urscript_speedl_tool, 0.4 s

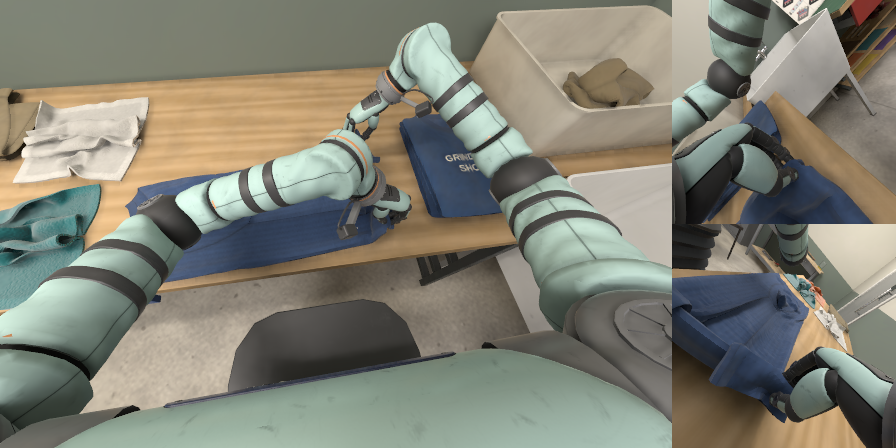R 69 410 416, 2 100 0, -99 2 -14, 3, tips 13 34 103, 17 50 105, 4 50 104. L 116 412 200, 5 100 1, -99 5 -14, 2, tips 14 -35 103, 18 -50 105, 2 -50 104. Base. Head -9 54. Camera 1290, 2 91 42, 100 -3 0

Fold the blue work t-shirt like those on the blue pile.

speedl(in_tool([0.006, 0.078, -0.113, 0.06, 0.00, 0.00]), a=5) # right
rq_move(255) # right
set_thumb([0.000, 0.002, 0.000]) # right
set_index([-0.002, -0.003, -0.001]) # right
set_middle([-0.001, -0.003, -0.001]) # right
speedl(in_tool([0.006, 0.082, -0.115, 0.08, 0.00, 0.00]), a=5) # left
rq_move(255) # left
set_thumb([0.000, 0.000, 0.000]) # left
set_index([0.000, 0.000, 0.000]) # left
set_middle([0.000, 0.000, 0.000]) # left
set_base([0.000, 0.000, 0.000])
set_head([0.00, 0.00])
